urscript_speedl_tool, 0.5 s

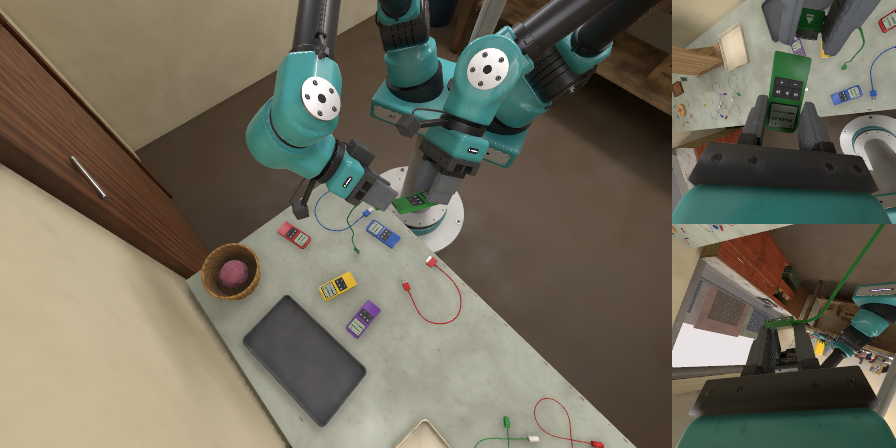R 63 464 276, 78 60 -16, -22 51 83, 25. L 149 473 288, -29 78 -56, -25 50 83, 39. Camera 805, -2 90 43, 100 3 0

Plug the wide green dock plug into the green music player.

speedl(in_tool([0.003, -0.003, 0.002, 0.07, 0.01, 0.01]), a=5) # right
rq_move(215) # right
speedl(in_tool([0.000, 0.000, 0.000, 0.00, 0.00, 0.00]), a=5) # left
rq_move(177) # left
